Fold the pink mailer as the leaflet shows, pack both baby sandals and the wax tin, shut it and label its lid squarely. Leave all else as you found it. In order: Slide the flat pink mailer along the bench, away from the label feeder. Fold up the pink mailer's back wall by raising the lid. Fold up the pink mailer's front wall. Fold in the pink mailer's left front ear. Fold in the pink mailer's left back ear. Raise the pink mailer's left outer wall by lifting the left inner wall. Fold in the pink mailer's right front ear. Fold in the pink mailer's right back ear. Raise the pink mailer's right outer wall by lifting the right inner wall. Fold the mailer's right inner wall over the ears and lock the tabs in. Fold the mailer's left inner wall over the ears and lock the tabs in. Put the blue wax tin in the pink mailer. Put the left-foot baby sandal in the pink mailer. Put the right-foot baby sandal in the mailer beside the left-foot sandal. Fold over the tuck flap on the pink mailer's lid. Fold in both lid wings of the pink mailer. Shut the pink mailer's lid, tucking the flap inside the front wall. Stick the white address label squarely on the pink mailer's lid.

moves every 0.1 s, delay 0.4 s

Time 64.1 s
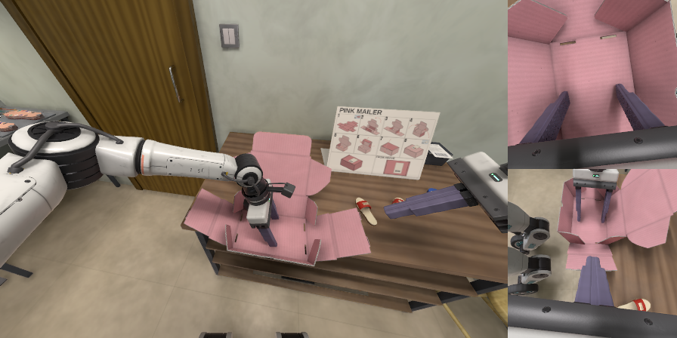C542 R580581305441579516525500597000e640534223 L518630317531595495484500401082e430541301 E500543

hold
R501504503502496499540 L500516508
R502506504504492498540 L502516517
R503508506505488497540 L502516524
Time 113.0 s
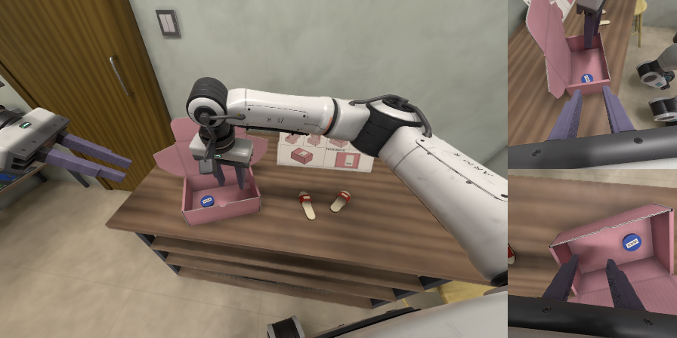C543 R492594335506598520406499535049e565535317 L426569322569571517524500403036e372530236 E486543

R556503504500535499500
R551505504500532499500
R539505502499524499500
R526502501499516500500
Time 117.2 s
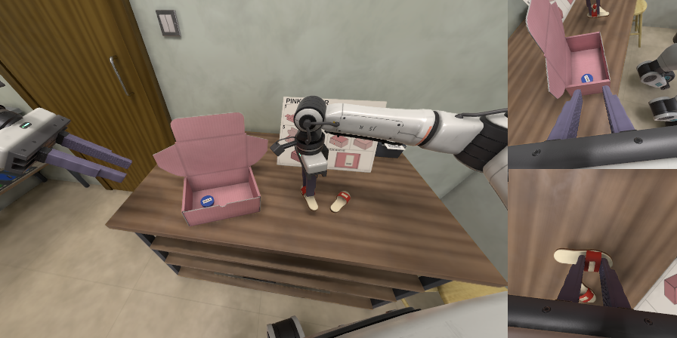C543 R545601340520598502489500599026e600537307 L427569322569571517524500403036e372530236 E486543

R474496503500473500500
R467498503500469501500
R459499503500466500500
R452501504500464500500
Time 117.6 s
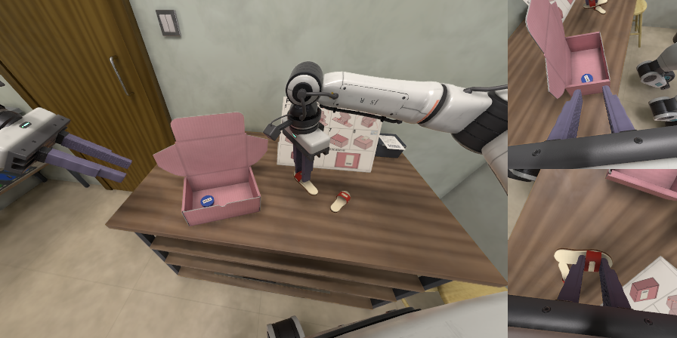C543 R535591341519598510454500589025e593530310 L427569322569571517524500403036e372530236 E486543

R447502503500463500500
R444503503500462501500
R442503502500462501500
R443505503500464500500
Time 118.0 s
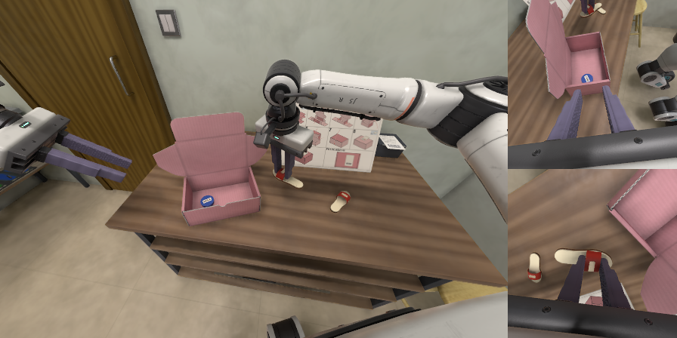C543 R518590342512598517416500555025e583530314 L427569322569571517524500403036e372530236 E486543

R448515504500468500500
R456526505500474501500
R472535506501485501500
R486539507501495501500
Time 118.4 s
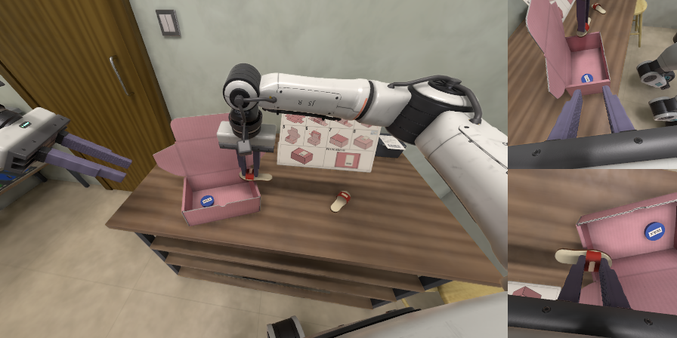C543 R492592343501598520400501500025e566531317 L427569322569571517524500403036e372530236 E486543

R494535507
R498528506
R499522504
R499518503500500500517
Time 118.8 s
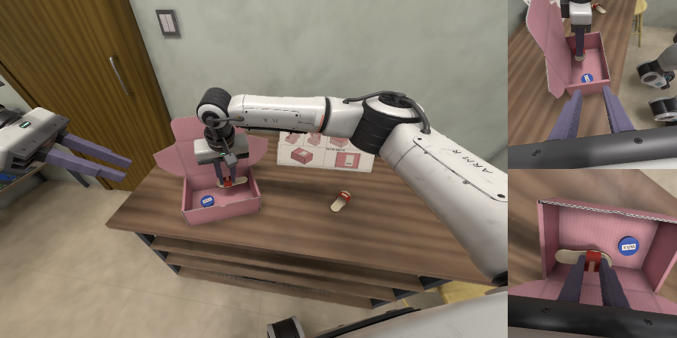C543 R478606346495598520403500475025e555538317 L427569322569571517524500403036e372530236 E486543

R500510503
R500503501
hold
hold
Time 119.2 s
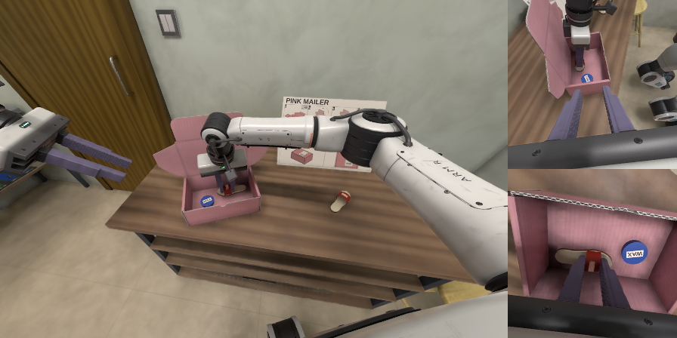C543 R477617348495598520403500475025e554544317 L427569322569571517524500403036e372530236 E486543

hold
R501487498
R502473495
R502459492
R504452490500501500507
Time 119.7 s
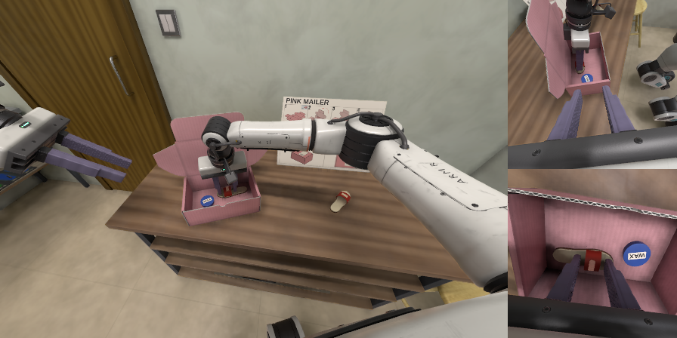C543 R477617348495598520403500475042e554544317 L427569322569571517524500403036e372530236 E486543

R515454491500509500500
R527462493500518500500
R539480497499527500500
R547497501499534499500
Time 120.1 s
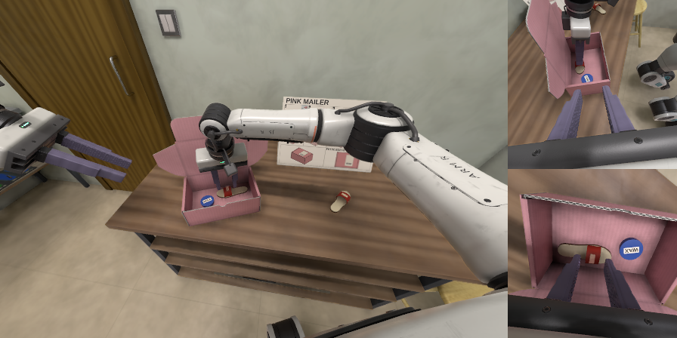C543 R478604345495598520403500475042e556536317 L427569322569571517524500403036e372530236 E486543

R550505503499537499500
R551506503500537500500
R551506502500537500500
R550505502499537499500
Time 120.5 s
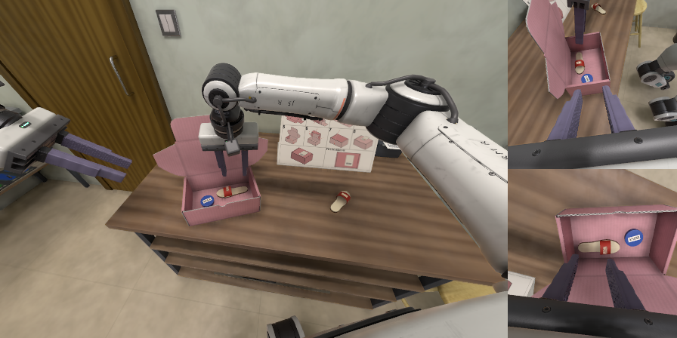C543 R492591343501598521400499508049e567531317 L427569322569571517524500403036e372530236 E486543

R550505502499537499500
R550505502500537499500
R549505501500537500500
R549504501500537500500
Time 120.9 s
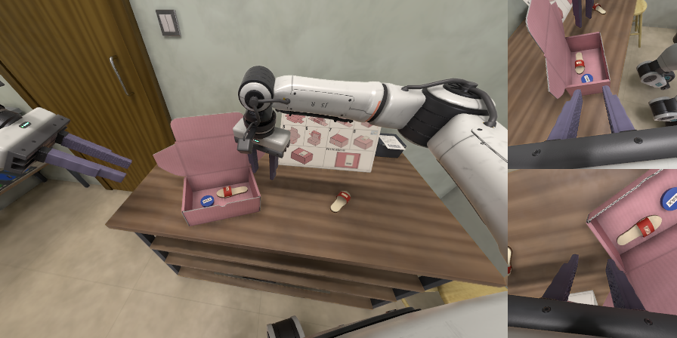C543 R515593344512598517420499560049e581532315 L426569322569571517524500403036e372530236 E486543

R549504501500537499500e529500486
R549505501500536499500
R548505501500536500500
R547505501500536500500
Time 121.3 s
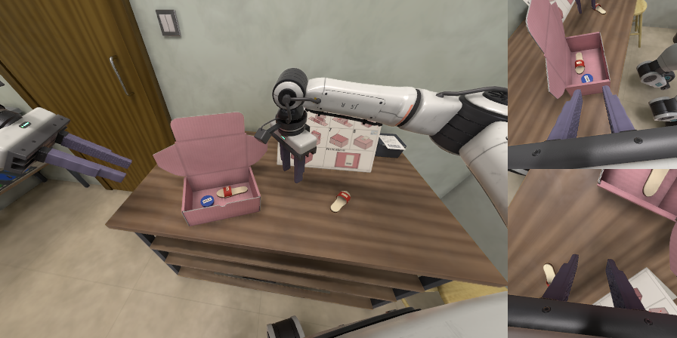C543 R537595345519598507466500594049e595534310 L427569322569571517524500403036e372530236 E486543

R544504501500534500500
R539503501500531500500
R530503501500524499500
R520502501500515499500
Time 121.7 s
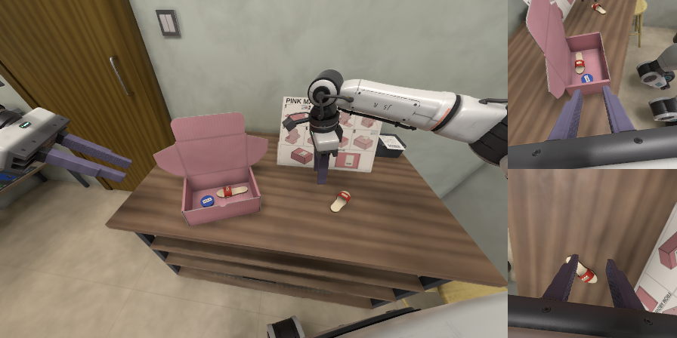C543 R559597346520598496522500597049e607535303 L427569322569571517524500403036e372530236 E486543

R509501500500507499500
R503500500
R500500500500500500500
hold
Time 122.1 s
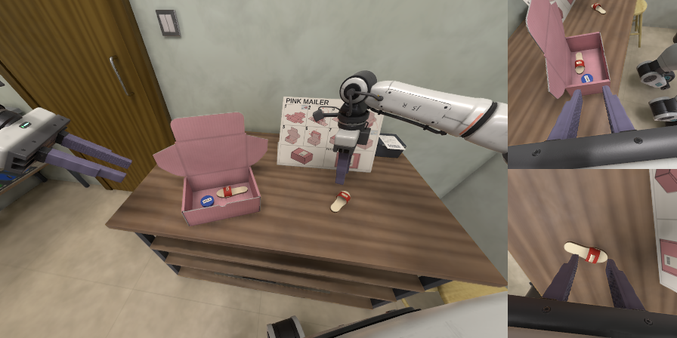C543 R574599346516598487561500580049e613536298 L426569322569571517524500403036e372530236 E486543

R500502500
R503515498500502500500
R506528495500504500500
R507532494500503500500
R506531495500503500500
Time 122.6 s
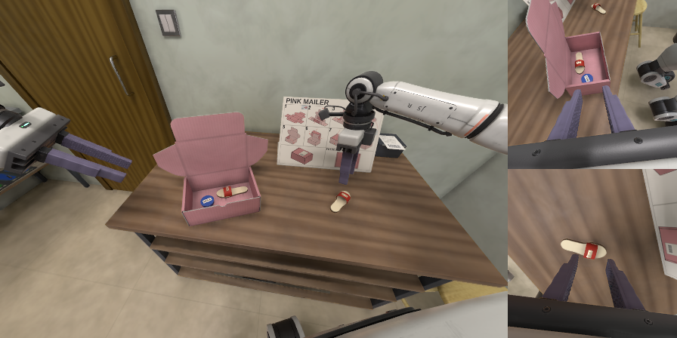C543 R576599346516598487564500577049e613536298 L427569322569571517524500403036e372530236 E486543

R505527496
R504521497500500500497
R502512498
R500504499
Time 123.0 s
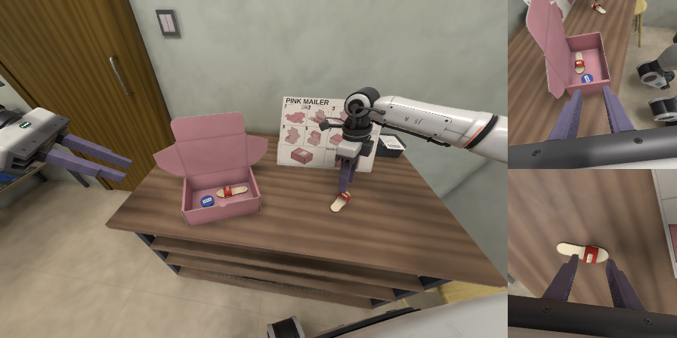C543 R578611344515598486567500574049e615541296 L427569322569571517524500403036e372530236 E486543

hold
R500500500
R500500500500500500497
hold
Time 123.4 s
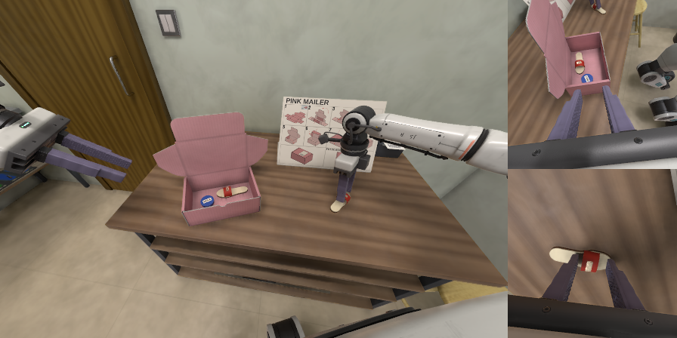C543 R580618343515598486568500574049e616543295 L427569322569571517524500403036e372530236 E486543

R500500500500500500497
hold
R500500500500500500497
hold
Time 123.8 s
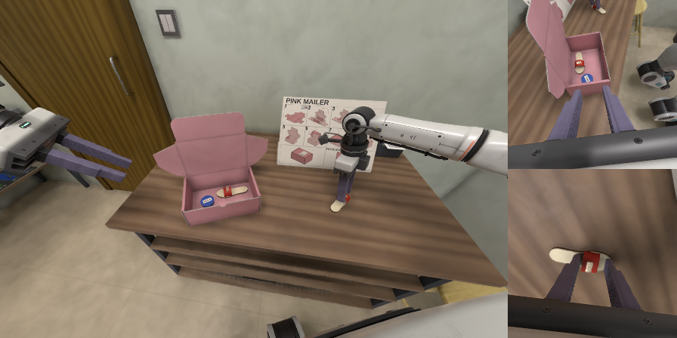C543 R580618343515598486568500574043e616543295 L427569322569571517524500403036e372530236 E486543

R500500500500500500497
hold
R500500500500500500497
hold
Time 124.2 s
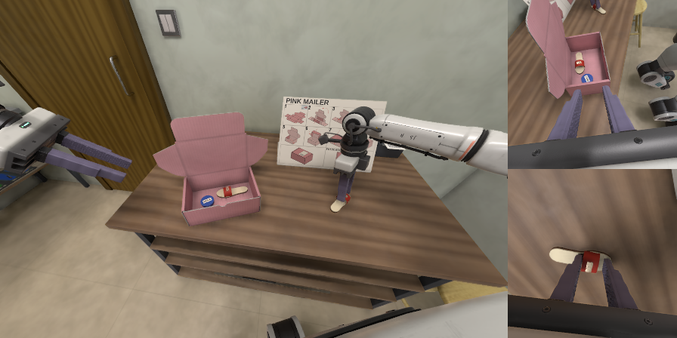C543 R580618343515598486568500574037e616543295 L427569322569571517524500403036e372530236 E486543

R500500500500500500497
hold
R500500500500500500497
hold
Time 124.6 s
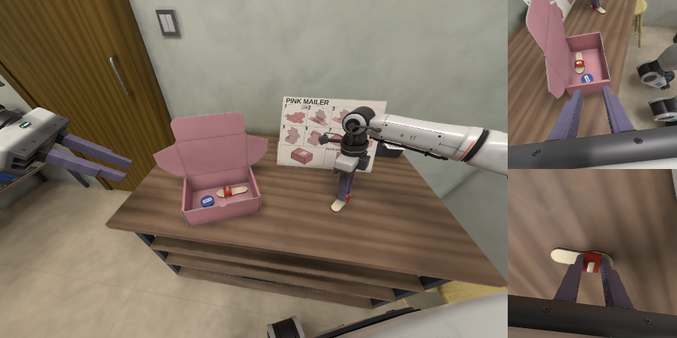C543 R580618343515598486568500574031e616543295 L427569322569571517524500403036e372530236 E486543

R500499500
R500488500 L500500501496498496500
R500474500500500500497e502488499 L500501503492496492500
R498459500 L499502505488494487500
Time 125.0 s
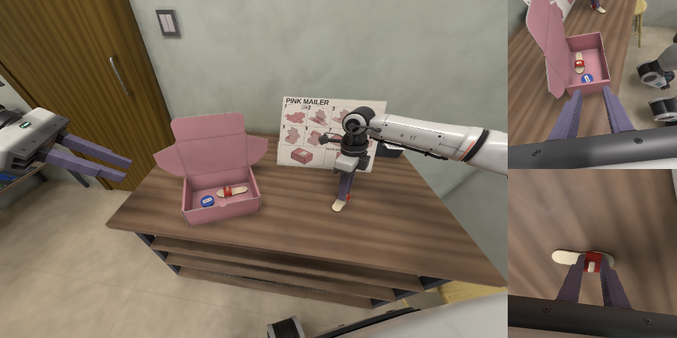C543 R580618343515598486568500574027e616543295 L427569322569571517524500403036e372530236 E486543

R495449500500498500500 L499502507484492483500
R480453500500488500500 L499503509481490480500
R462464499500478500500 L499502509480489479500
R448479499499471500500 L498502510480489478500
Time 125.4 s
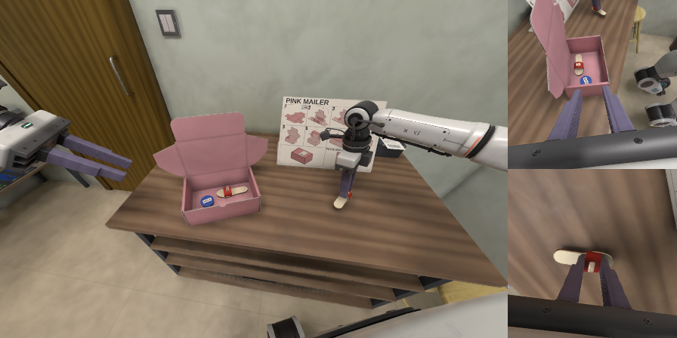C543 R579610343515598486568500574026e616539295 L426570323574566514527490404036e373532239 E486543

R442491499499467499500e467485524 L498502511480489478500
R440497499500466500500e464485523 L498502511479489479500
R440497498500465500500e463492521 L497500511478489479500
R442498497500464500500e464496518 L499499511477490481500
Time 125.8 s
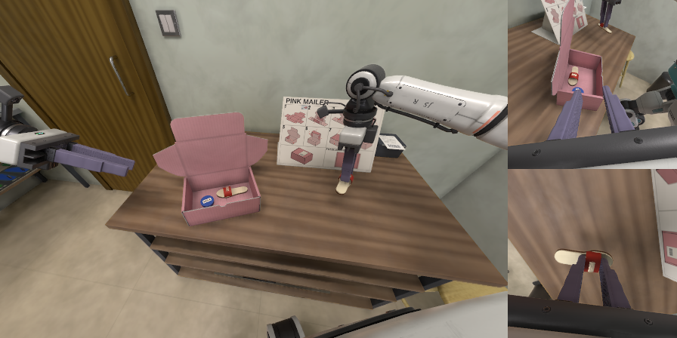C543 R568592343518598490549500587025e609534301 L426571327589543511532454418036e376539246 E486543

R444499496500463501500e464495515 L500498510476491483500
R449499495500462501500 L501496508474493485500
R453500493500461501500 L502494507472494486500
R457502492499461501500 L504493507471495488500
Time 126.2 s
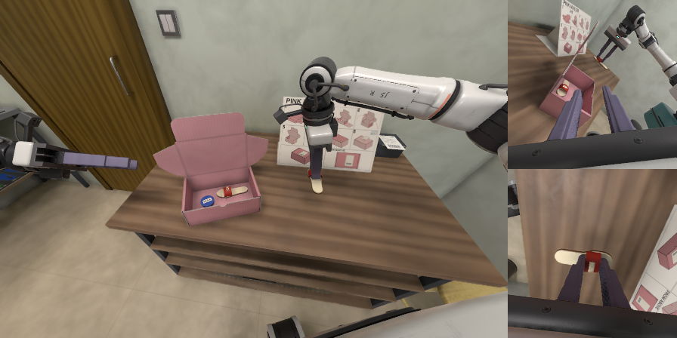C543 R541590342522598501497500600025e592529310 L425571332597516517523420444036e378547249 E486543

R460502491500461500500 L505492505470497490500
R462502491500461500500 L507491504469499492500e499490500
R462502490500461501500 L507490503469500492500e500488502
R462502490500462501500 L507490504469499492500
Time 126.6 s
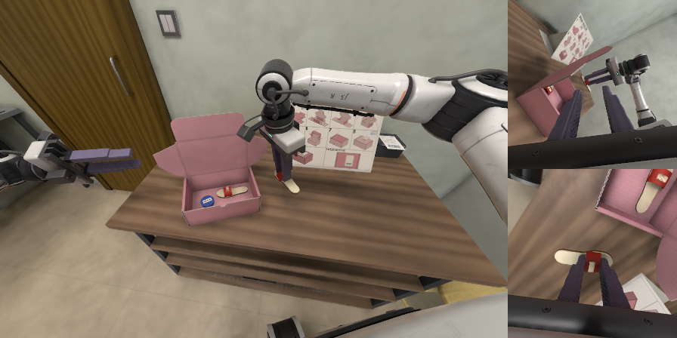C543 R519590339517598512441500581025e579528315 L425569335597502523506402483036e379549249 E486543

R462503490500462500500 L507491505469500493500
R462510491500462500500 L506492506469500493500
R463519493499465500500 L506492508469500492500
R472531498500477500500 L506493508469500492500
